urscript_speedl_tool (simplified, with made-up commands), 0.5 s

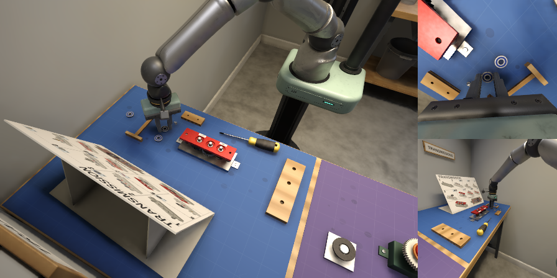R -122 616 527, 0 100 0, -93 0 -36, 25. Camera 1496, 4 79 61, 100 -5 0

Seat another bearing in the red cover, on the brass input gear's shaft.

speedl(in_tool([0.086, -0.068, -0.125, 0.00, 0.00, 0.00]), a=5)
rq_move(255)
